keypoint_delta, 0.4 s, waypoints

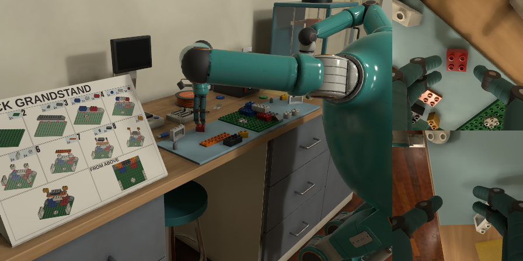R 439 421 1466, 1 100 0, -73 0 69, 39, tips 0 -28 145, 12 27 146, -12 27 147. L 17 436 1222, -1 100 1, 13 -1 99, 41, tips 0 30 145, 12 -28 146, -12 -29 146. Base. Camera 494, 0 37 93, 100 0 0

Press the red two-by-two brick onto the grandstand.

R500501500503500497497500503t500500500i500500500m500500500 L500524500498501490501501510t500494500i500506500m500505500 B500500500
